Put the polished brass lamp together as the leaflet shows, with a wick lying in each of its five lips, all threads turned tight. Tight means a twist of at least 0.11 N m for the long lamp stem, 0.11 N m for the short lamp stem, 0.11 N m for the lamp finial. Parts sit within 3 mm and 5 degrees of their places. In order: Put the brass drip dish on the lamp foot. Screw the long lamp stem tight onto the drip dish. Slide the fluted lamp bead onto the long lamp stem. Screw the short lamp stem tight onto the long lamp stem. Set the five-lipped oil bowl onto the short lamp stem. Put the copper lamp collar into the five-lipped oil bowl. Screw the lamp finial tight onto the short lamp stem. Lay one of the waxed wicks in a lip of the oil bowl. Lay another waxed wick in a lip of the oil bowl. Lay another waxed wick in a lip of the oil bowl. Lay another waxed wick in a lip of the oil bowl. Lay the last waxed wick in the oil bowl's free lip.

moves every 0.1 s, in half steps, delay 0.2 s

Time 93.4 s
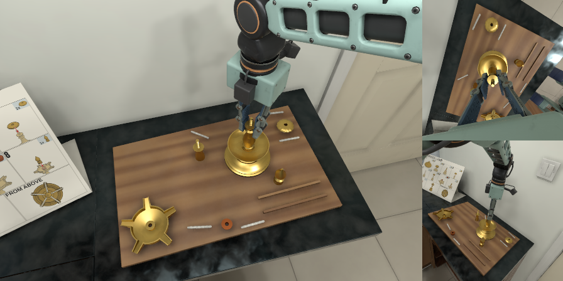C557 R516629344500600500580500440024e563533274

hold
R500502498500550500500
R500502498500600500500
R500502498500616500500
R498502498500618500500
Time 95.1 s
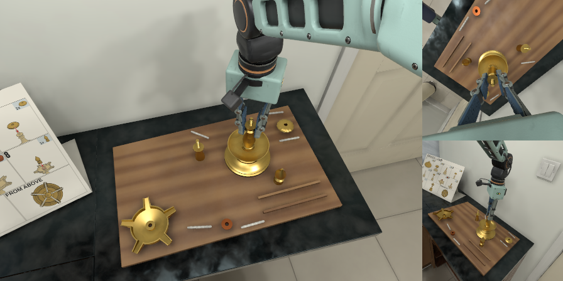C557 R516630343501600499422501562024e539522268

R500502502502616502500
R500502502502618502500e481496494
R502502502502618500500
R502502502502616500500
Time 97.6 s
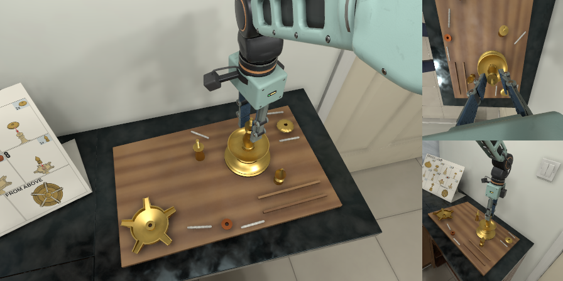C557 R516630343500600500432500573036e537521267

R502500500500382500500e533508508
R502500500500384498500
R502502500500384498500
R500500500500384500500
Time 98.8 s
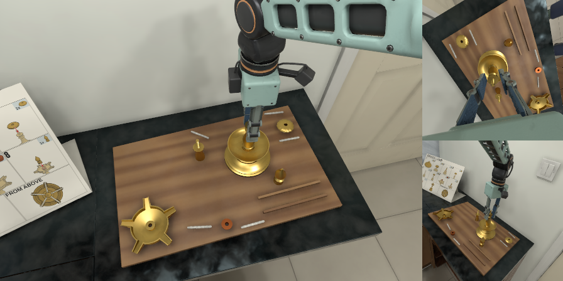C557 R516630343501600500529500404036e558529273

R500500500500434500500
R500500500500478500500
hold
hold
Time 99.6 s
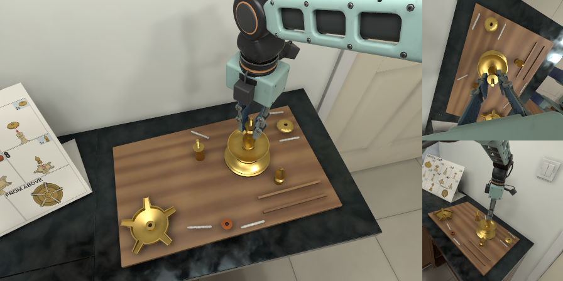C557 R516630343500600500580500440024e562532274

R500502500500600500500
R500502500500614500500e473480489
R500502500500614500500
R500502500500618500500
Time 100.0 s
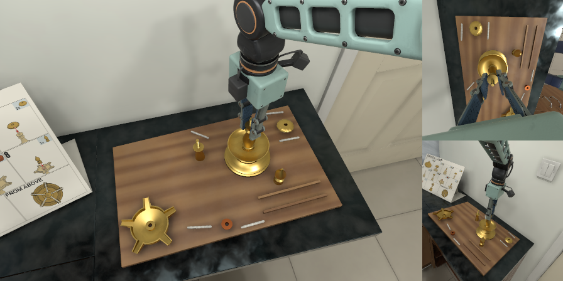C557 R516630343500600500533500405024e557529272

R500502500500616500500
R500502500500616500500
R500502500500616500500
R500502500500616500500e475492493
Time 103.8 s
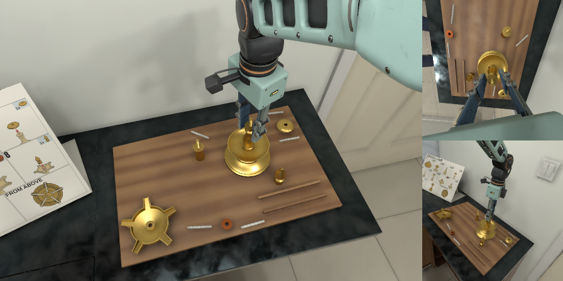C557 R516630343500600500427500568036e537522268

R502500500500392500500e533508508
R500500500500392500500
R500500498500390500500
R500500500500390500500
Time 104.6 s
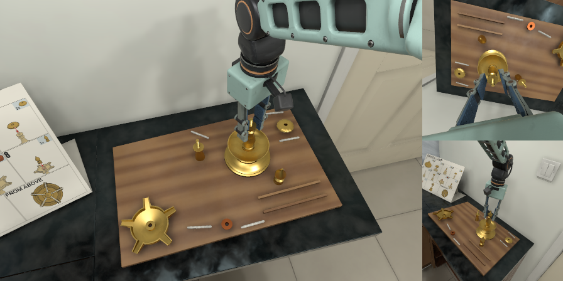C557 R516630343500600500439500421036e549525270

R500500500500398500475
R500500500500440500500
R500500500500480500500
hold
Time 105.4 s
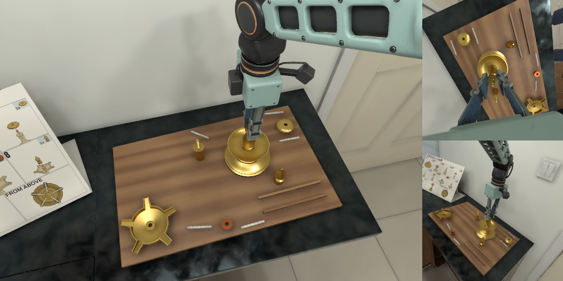C557 R516630343500600500514500401024e556528272

R498500500500544500500
R498500500500588500500
R498500500500602500500
R498500500500602500500e477490493
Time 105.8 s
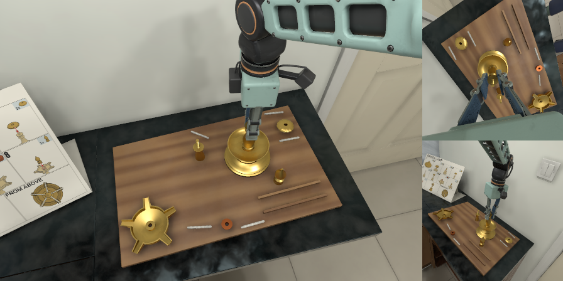C557 R516630343500600500482500402024e553526271

R498500502500602500500
R498500502500604502500
R498500502500604502500
R498500502500604502500
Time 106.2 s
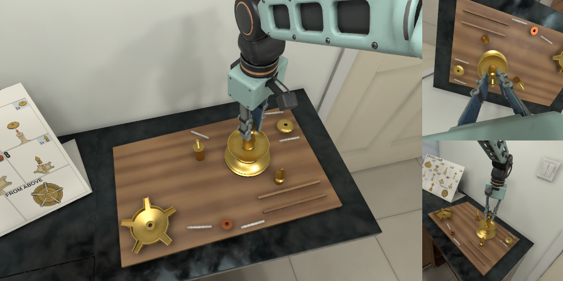C557 R516630343501600500413501451024e547524269

R498500502500604502500
R498500504500604502500
R500500504500604502500
R500500504500602502500
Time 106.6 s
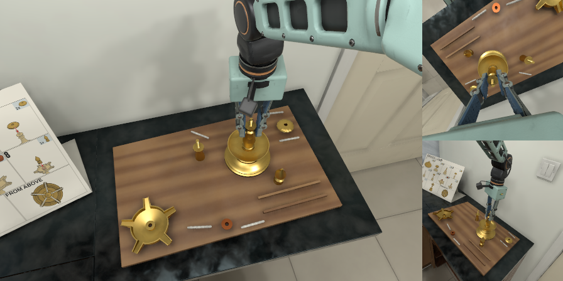C557 R516630343501600500404501528024e540522268

R500500504500604502500e484496496
R500500504502602502500
R501500504502602502500
R501500504502598500500
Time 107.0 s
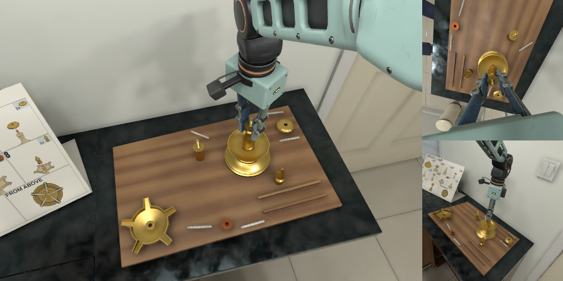C557 R515630343500600499452501588024e535521267

R502500502502582500500
R502500502502562500500
R502500502502542500500
R502500502502528500500
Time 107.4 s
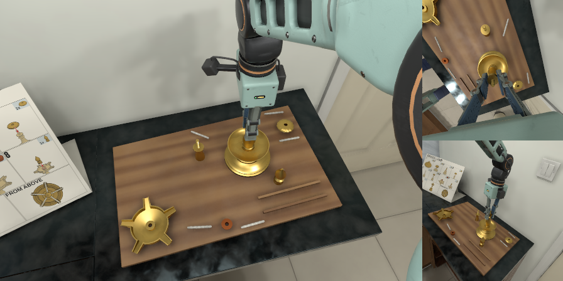C557 R515630343500600499507501600024e531521267

R502500502502522500500
R502500502502522500500
R502500502500522500500
R502500502500522500500
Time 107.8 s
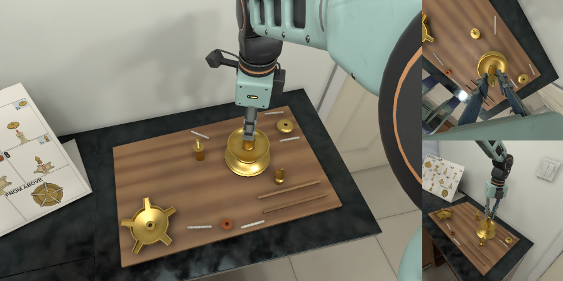C557 R515630343500600499523501597024e529521266

R502500500500522500500
R502500500500524500500
R500500500500498500500
hold
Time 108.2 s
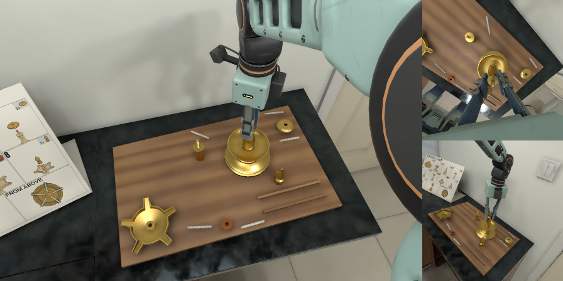C557 R515630343500600500540500592024e528521266

hold
hold
hold
R500500500500508500500
R500500500500516500500
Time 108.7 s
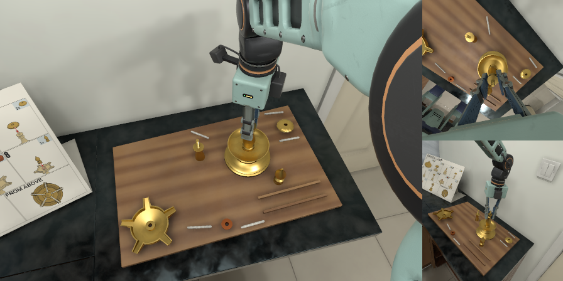C557 R515630343500600500535500594024e528521266

R500500500500518500500
R500500500500516500500
R500500500500512500500
hold
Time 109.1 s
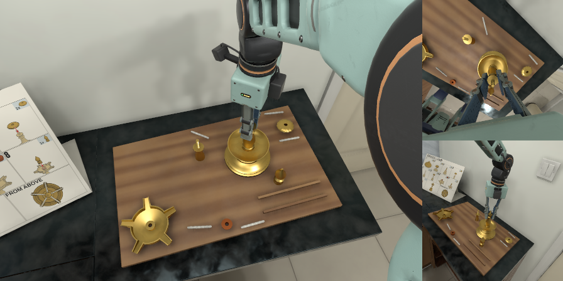C557 R515630343500600500545500589024e528521266

hold
R500500500500502500513
hold
hold
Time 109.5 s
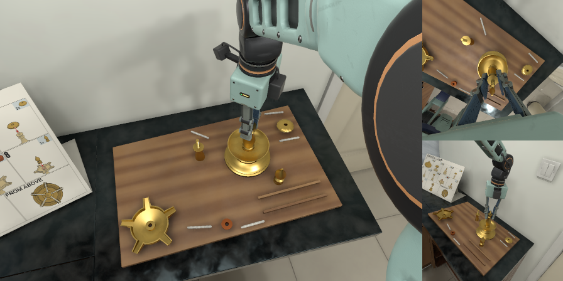C557 R515630343500600500547500588030e527521266

hold
hold
hold
R500486500
R500468500500496500500
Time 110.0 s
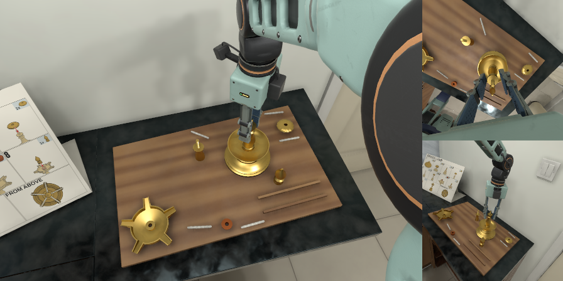C557 R515630343500600500547500588037e527521266

R500450500500480500500
R504442502500462500527
R515460512500438500500
R529490524500420500500
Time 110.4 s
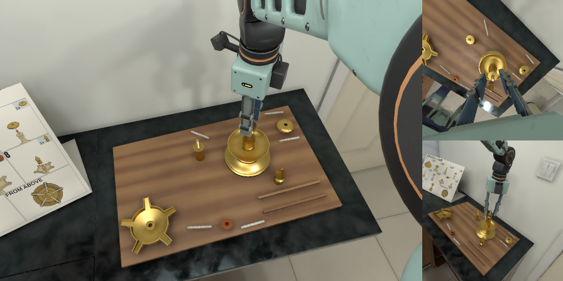C557 R516619344500600500528500596040e529518263

R549524542500412500500
R566548555500412498500
R573562561500412498500
R575568562502410500500
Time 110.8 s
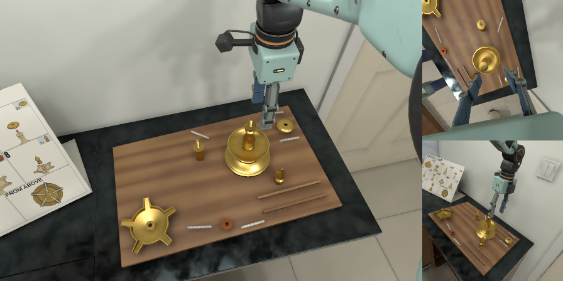C557 R526624352500600499470501596064e535524270

R570576557502412500500e558564556
R562582552502412500500
R540580535502418500500
R522570519502424498500
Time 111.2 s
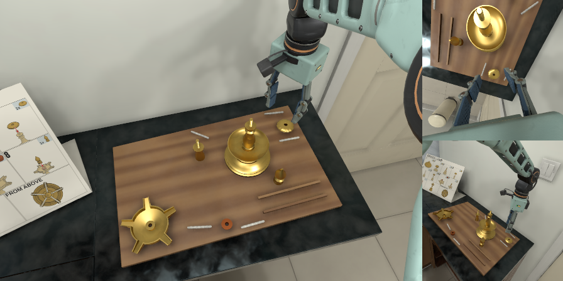C557 R542643365500600499413500549064e547538283

R507550509504442499500
R502532502502462500500
R498514500502482500500
R500504500
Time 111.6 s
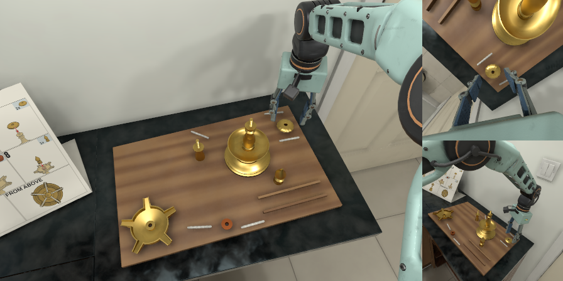C557 R544652367500600499401500514064e552545287

R500498500500500500500
hold
hold
R498512498
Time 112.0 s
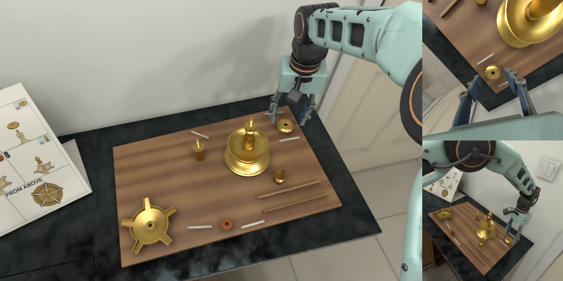C557 R544653367500600500401500512064e552546287

R498522498
R500524498
R500520500
hold
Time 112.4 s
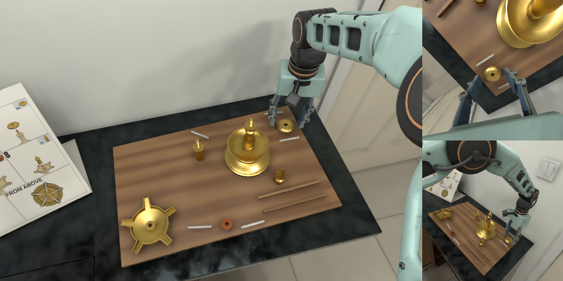C557 R544656366500600500401500512064e552547288

R500504500
R500500498500500500470
hold
hold
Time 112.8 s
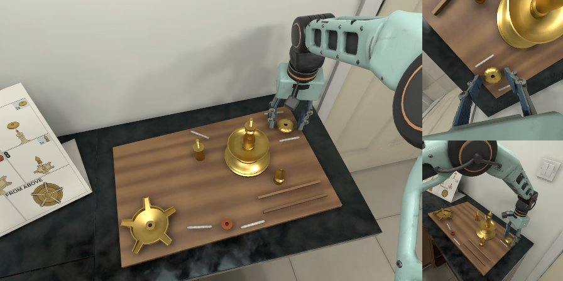C557 R544658366500600500401500512064e552547289

hold
hold
hold
hold
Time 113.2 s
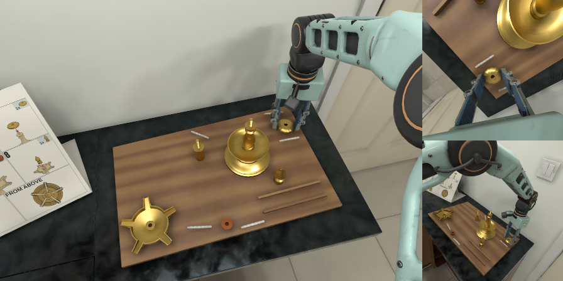C557 R544658366500600500401500512047e552547289

hold
R500484500
R498462500
R493430495
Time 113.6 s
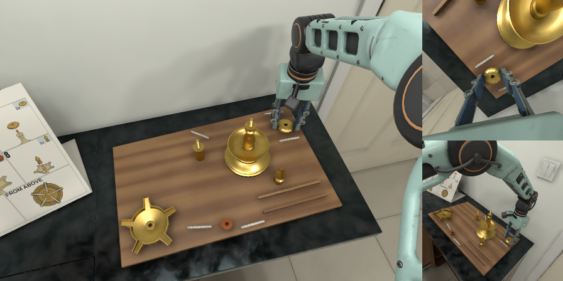C557 R544657366500600500401500512047e552547288

R484404486
R467394472
R451396460
R438404448e478438447
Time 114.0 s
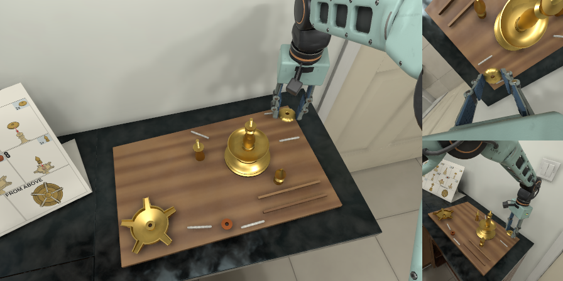C557 R540638363500600500401500512047e549536281

R431412441e479442445
R431424441
R432434443
R443460453
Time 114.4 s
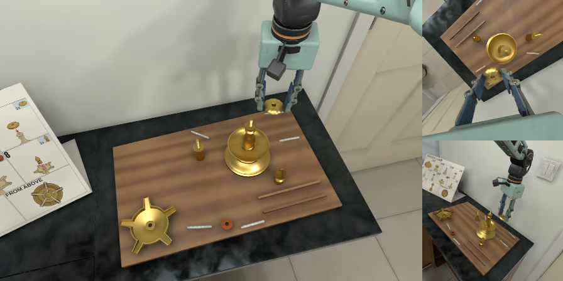C557 R526618351500600501401500512047e544523268

R458484465
R478506481
R491518493
R498514500
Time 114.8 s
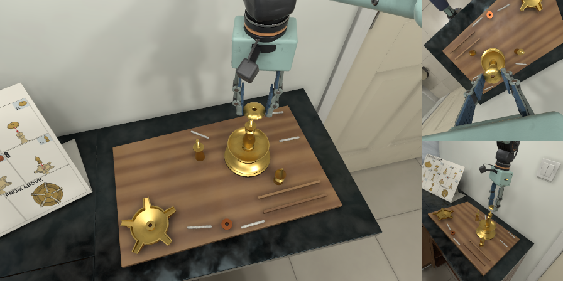C557 R516613343500600500401500512047e540518263

hold
R502500500
hold
R500500500
hold
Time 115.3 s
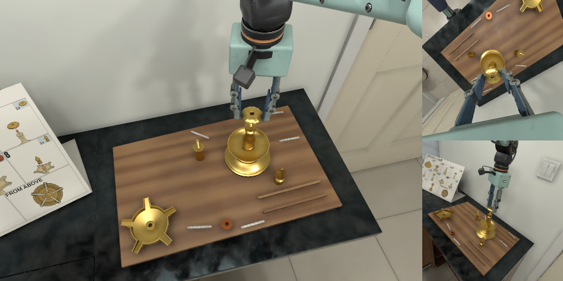C557 R516615343500600500401500512047e540518263

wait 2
R500500500
R500502500
R500506500
R500510500
R500510500
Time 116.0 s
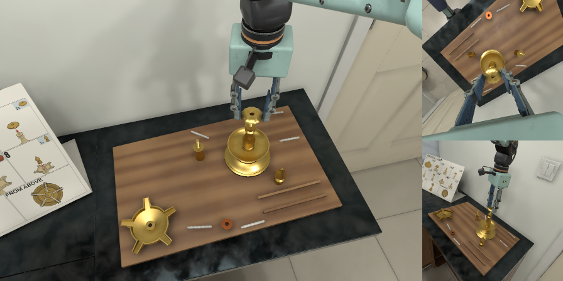C557 R516616343500600500401500512047e540519263

R500508500
R500508500
R500510500
R500510500
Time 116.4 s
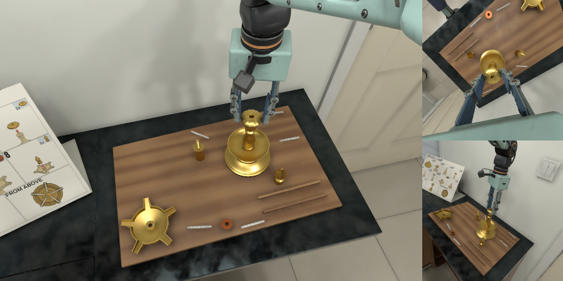C557 R516618343500600500401500512047e540519264

R500508500
R500508500
R500510500
R500510500
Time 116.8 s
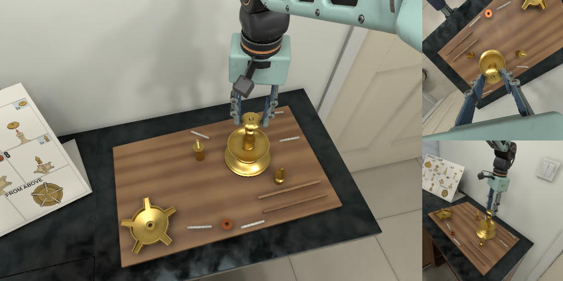C557 R516621343500600500401500512047e540520265

R500508500
R500508500
R500510500
R500508500
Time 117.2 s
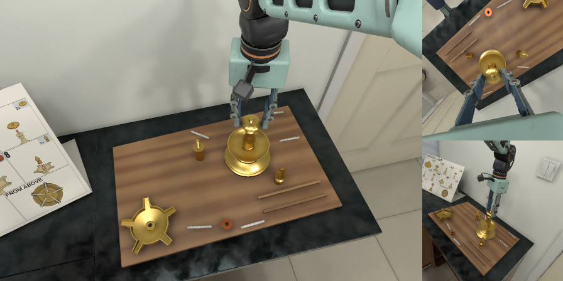C557 R516623343500600500401500512047e540520265

hold
hold
R500500502
hold
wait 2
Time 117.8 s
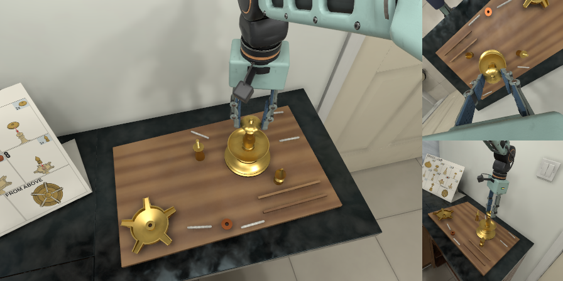C557 R516623343500600500401500512047e540520266

R500500500
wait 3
R500500500500500500516
hold
hold
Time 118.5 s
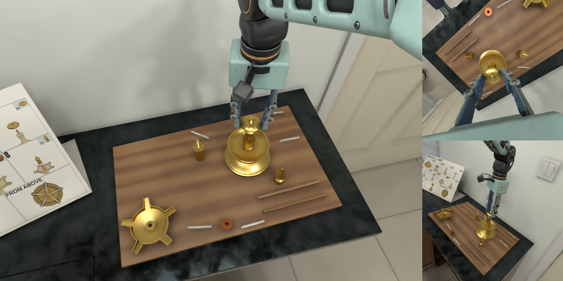C557 R516623343500600500401500512048e540520266

hold
hold
hold
R500488500
R500474498500496500500
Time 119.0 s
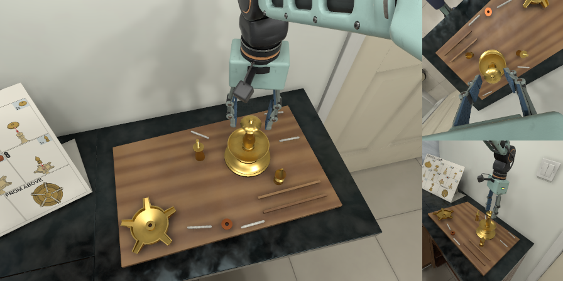C557 R516623343500600500401500512063e540520266

R500456498500480500500
R498444500500460500500
R482460502500434500500
R458492501500416500483
